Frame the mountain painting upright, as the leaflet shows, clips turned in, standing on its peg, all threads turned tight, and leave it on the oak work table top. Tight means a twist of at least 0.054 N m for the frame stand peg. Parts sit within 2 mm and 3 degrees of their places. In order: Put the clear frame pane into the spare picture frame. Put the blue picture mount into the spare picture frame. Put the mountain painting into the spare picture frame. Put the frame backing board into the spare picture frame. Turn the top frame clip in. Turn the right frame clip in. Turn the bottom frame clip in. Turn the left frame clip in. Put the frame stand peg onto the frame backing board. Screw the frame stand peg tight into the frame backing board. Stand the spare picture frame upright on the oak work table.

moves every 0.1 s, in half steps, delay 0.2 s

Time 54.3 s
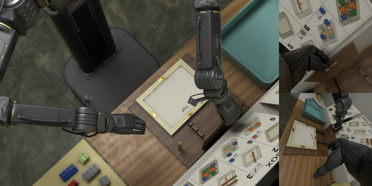C570 R459809333500600500599500516081t513490603i518589604m503590605r489590602l476588586e366742337 L538824341500600500431500572000t513466605i520455605m505454605r492467550l483467545e517757431

L499446506
L493446511
L484446516
L465460535500502500500r500499499l500499499
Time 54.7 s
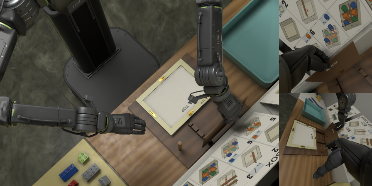C570 R459809333500600500599500516081t513490603i518589604m503590605r489590602l476588586e366742337 L538818342500600500431500572000t513466605i520455605m505454605r492466548l482466544e518752432

L443474554
L427488571500504500500e535470548
L420496578500504502500e531472546
L418498578500506502500e526476543
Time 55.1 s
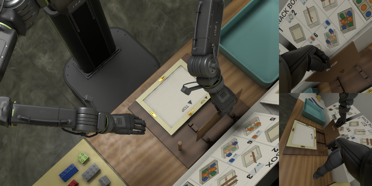C570 R459809333500600500599500516081t513490603i518589604m503590605r489590602l476588586e366742336 L532812347501600500432501573000t513466605i520455605m505454605r492465547l482465543e522746437

L418500578502506502500e521480537
L420502576502510502500e519488534
L421504574502514502500e514492526
L423510567502522502500e514496526
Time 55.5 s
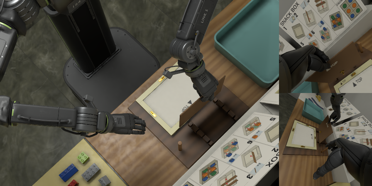C570 R459809333500600500599500516081t513490603i518589604m503590605r489590602l476588586e366742337 L518811359501600499434501575000t513466605i520455605m505454605r492465547l482465543e527742444

L424514563502530502500e511500523
L427516559502536502500e511504523
L431518556500536502500e511506523
L440516547500532502500
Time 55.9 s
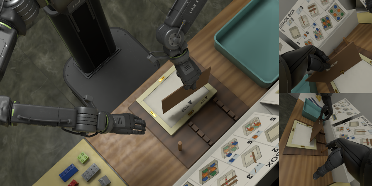C570 R459809334500600500599500516081t513490603i518589604m503590605r489590602l476588586e366742336 L505813370501600500444501583000t513466605i520455605m505454605r492465547l482465543e530740449

L453512539500526500500
L467508527500518500500
L478504517
L489502510500506502500
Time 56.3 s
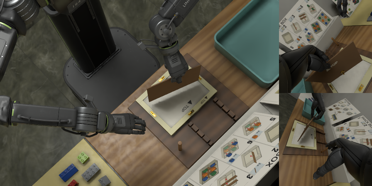C570 R459809334500600500599500516081t513490603i518589604m503590605r489590602l476588586e366742336 L496815377500600499460501592000t513466605i520455605m505454605r492465547l482465543e531741452

hold
hold
hold
hold
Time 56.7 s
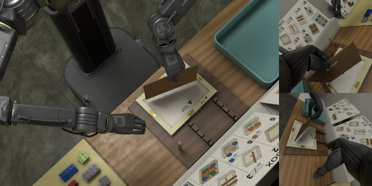C570 R459809333500600500599500516081t513490603i518589604m503590605r489590602l476588586e366742336 L494816378500600500463500593000t513466605i520455605m505454605r492465547l482465543e532742453

L499508504500496498500
L497518505499492496500
L495526507497490494500
L495526505497490494500
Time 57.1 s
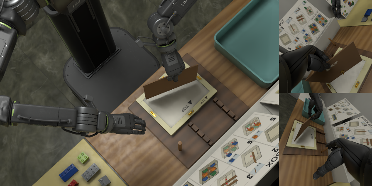C570 R459809334500600500599500516081t513490603i518589604m503590605r489590602l476588586e366742336 L494817379500600500462500593000t513466605i520455605m505454605r492465547l482465543e532742453

L497520505497492496500
L499514504
hold
hold
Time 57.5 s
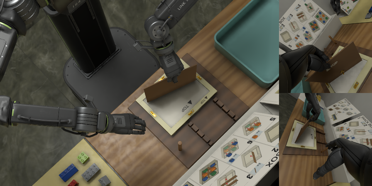C570 R459809333500600500599500516081t513490603i518589604m503590605r489590602l476588586e366742336 L493821379503600499457502590000t513466605i520455605m505454605r492465547l482465543e531746451

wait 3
L500500502
hold
hold
L500498502500498498500
L498496502
L499496504500494498500
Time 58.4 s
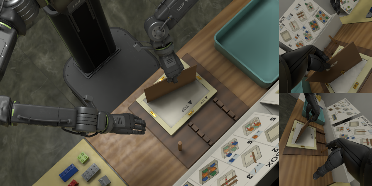C570 R459809334500600500599500516081t513490603i518589604m503590605r489590602l476588586e366742336 L493822379503600498457503590000t513466605i520455605m505454605r492465547l482465543e531747451

L495496507500488500500
L491496511500480500500e492502483
L488498514500474500500e489502477
L486498516500470500500e484492472
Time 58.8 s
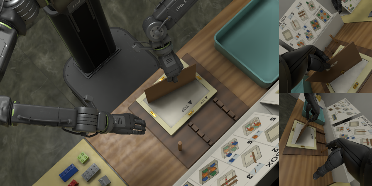C570 R459809333500600500599500516081t513490603i518589604m503590605r489590602l476588586e366742336 L493821379504600499453503588000t513466605i520455605m505454605r492465547l482465543e530747450

L486498516502468502500e481482466
L482498519505472503500e479472465
L481498521509476507500t502490497i498506498r500499500e479468469
L479498525514482510500e480458472
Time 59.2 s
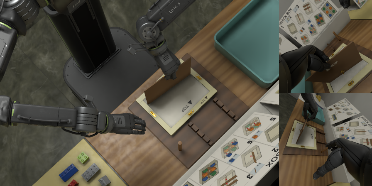C570 R459809333500600500599500516081t513490603i518589604m503590605r489590602l476588586e366742336 L491821382503600500439502579000t513466605i520455605m505454605r492465547l482465543e528746446

L477498525516490514500e483458480
L481498523519494518500e488466489
L483498521519498518500
L488498516516500516500
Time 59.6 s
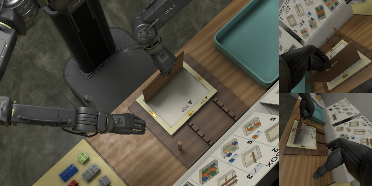C570 R459809333500600500599500516081t513490603i518589604m503590605r489590602l476588586e366742336 L487821385497600507431493572000t513467605i520455606m505455605r492464547l482465543e525740441

L493500511514500514500
L502500502512500511500
L511502492509500509500
L521504479507500507500
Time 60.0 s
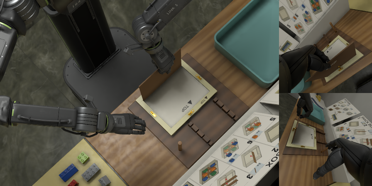C570 R459809333500600500599500516081t513490603i518589604m503590605r489590602l476588586e366742336 L485822388488598516432480571000t513467605i520455605m505455605r492464547l482465543e525738441

L530506470505500505500
L535508465
L536510467
L529510474
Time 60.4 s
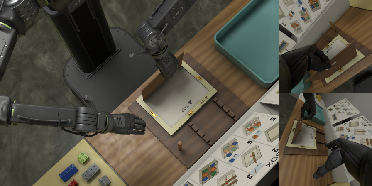C570 R459809334500600500599500516081t513490603i518589604m503590605r489590602l476588586e366742336 L489822384484597521433474570000t513467605i519455605m505455605r492464547l482465543e525738442

L520508483
hold
hold
L500502502
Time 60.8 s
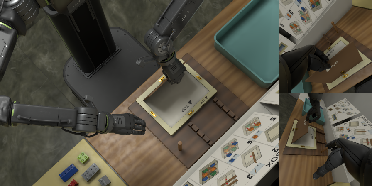C570 R459809333500600500599500516081t513490603i518589604m503590605r489590602l476588586e366742336 L493823379484596521433473570000t513467605i519455605m505455605r492464547l482465543e525740442

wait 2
L507506495t500494498i500502499m500502499
L514512488t501500500i500501500m500501500
L520518485t500501500i500499500m500499500
L522522485t500502500i500499500m500498500
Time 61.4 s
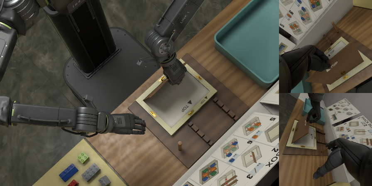C570 R459809333500600500599500516081t513490603i518589604m503590605r489590602l476588586e366742336 L494824379484596521433474570000t513467605i520455605m505455605r492464547l482465543e525741441

L524524485t500502500i500498500m500498500
L524528485498500500500t500503500i500497500m500497500
L524530485t500508500i500492500m500492500r500500501l500500502
L524530485t500512499i500487499m500487499r500502505l500501502
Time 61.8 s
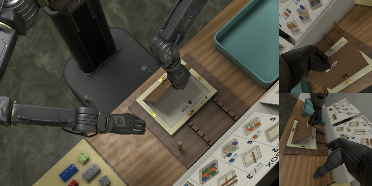C570 R459809333500600500599500516081t513490603i518589604m503590605r489590602l476588586e366742336 L497827376484596521433474570004t513469605i520453606m505453606r492464547l482465543e525743440

L522532487498498500500t500516499i500484499m500484499l500502505
L520534487t499514499i500486500m500486500r500501503l500501503
L519536489r500500502
L517538492498500500500i500495500r500500502l500500501
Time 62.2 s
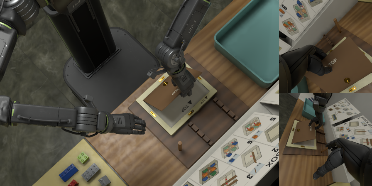C570 R459809333500600500599500516081t513490603i518589604m503590605r489590602l476588586e366742336 L501833373483596521433474569027t513480605i520441605m505440605r492466551l482466545e524747439

L517538492m500499500l500500501
L515540492496500501500r500500502
L513542494r500500502l501500501
L511544494498500500500l501500502
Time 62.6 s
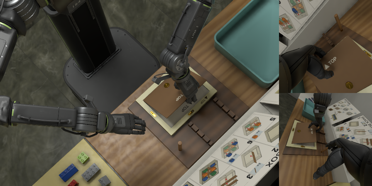C570 R459809333500600500599500516081t513490603i518589604m503590605r489590602l476588586e366742336 L504839370483596520433474569045t512489604i520431605m505432605r492466553l482467548e523752438

L511546494
L509544493
L509534493i500501500
L511522492i499502500
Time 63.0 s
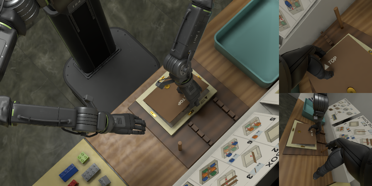C570 R459809333500600500599500516081t513490603i518589604m503590605r489590602l476588586e366742336 L506847369482597519433474570046t512489604i520430605m505432605r492466555l482467549e522758437

L511510492e494520499
L509504493e496520501
L509500493i500501500
L509496493m500501500
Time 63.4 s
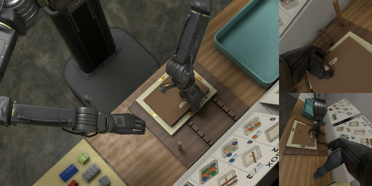C570 R459809333500600500599500516081t513490603i518589604m503590605r489590602l476588586e366742336 L508851367482597519433474570045t512489604i519431605m505432605r492466555l482467550e520762436

L507494495i501500500
L502490500
L498478502
L497466506
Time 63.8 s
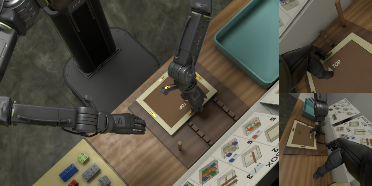C570 R459809333500600500599500516081t513490603i518589604m503590605r489590602l476588586e366742337 L510851365482597519433474570044t512489604i520432605m505432605r492466555l482467550e520764437

L493462511
L492464513
L491474511
L493484509
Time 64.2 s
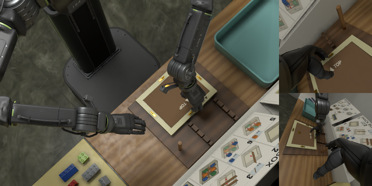C570 R459809333500600500599500516081t513490603i518589604m503590605r489590602l476588586e366742337 L509847366483597519433474570044t512489604i520432605m505433605r492466555l482467550e521761438

L497492506
hold
hold
hold
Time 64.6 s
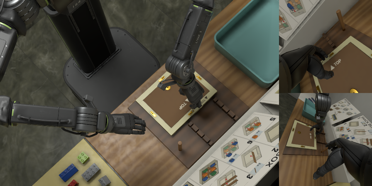C570 R459809333500600500599500516081t513490603i518589604m503590605r489590602l476588586e366742337 L508844367483597519433474570044t512489604i520432605m505433605r492466555l482467550e523759439

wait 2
Lt500502501i499497501m500504499
Lt500508501i497490501m499518490
Lt500516500i495485500m499528474
Lt501518499i495484499m500525466
Lt500514498i495488498m501514471
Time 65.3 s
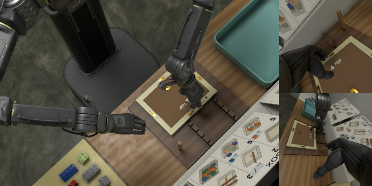C570 R459809333500600500599500516081t513490603i518589604m503590605r489590602l476588586e366742337 L508844367483597519433474570046t512492605i519428606m505438603r492466555l482467550e523759439

hold
Lt500502499m500502494
Lm500500496
L498500500t500498501i500503501m500499496
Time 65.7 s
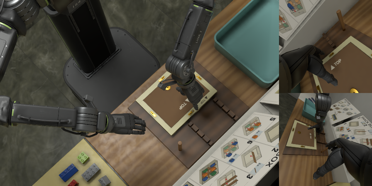C570 R459809333500600500599500516081t513490603i518589604m503590605r489590602l476588586e366742337 L508844367483597519433474570060t512510603i513412604m505464567r492466555l482467550e523759439

L494506485t500493501i500505501m500499497
L490516469t500492501i500505501
L490532469t500496501
L489542477498500500500t500494501i500503500m500500499r500500499l500500499
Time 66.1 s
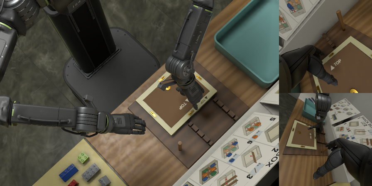C570 R459809334500600500599500516081t513490603i518589604m503590605r489590602l476588586e366742337 L508844366483597519433474570056t512508604i513415605m505463563r492466555l482467550e522759438

L485534492t500499500i500496499m500500499r499500500l500501500
L480520503t500499500i500495499r499500500
L478506513t500496501i500499500m500500499r500500499l500500499e498500498
L478500519t500492501i500505501m500500497r500500497l501500498e502494500
